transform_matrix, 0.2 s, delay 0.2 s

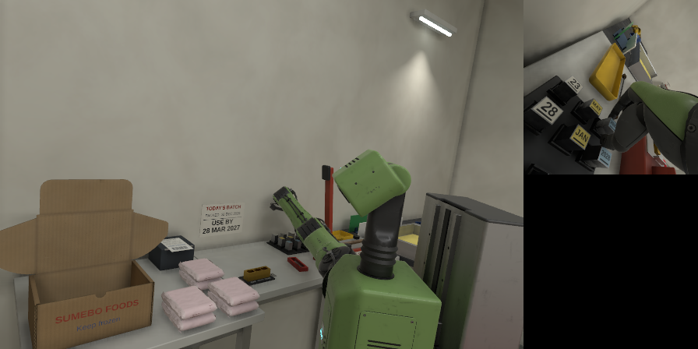R 120 -787 40, -24 25 -94, -77 -64 2, 16, tips 15 25 124, 15 68 125, 6 43 74, -10 40 66. Base. Camera 247 644 491, 6 -99 -13, -99 -8 11
matrix: 0.595 -0.767 -0.242 0.120 -0.724 -0.642 0.253 -0.787 -0.349 0.025 -0.937 0.040; gripper: 0.016; thumb: 0.015 0.025 0.124; index: 0.015 0.068 0.125; middle: 0.006 0.043 0.074; ring: -0.010 0.040 0.066
base: 0.000 0.000 0.000

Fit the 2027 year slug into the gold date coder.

matrix: 0.596 -0.766 -0.242 0.119 -0.724 -0.643 0.251 -0.787 -0.347 0.026 -0.937 0.040; gripper: 0.008; thumb: 0.015 0.030 0.124; index: 0.015 0.062 0.125
base: 0.000 0.000 -0.001
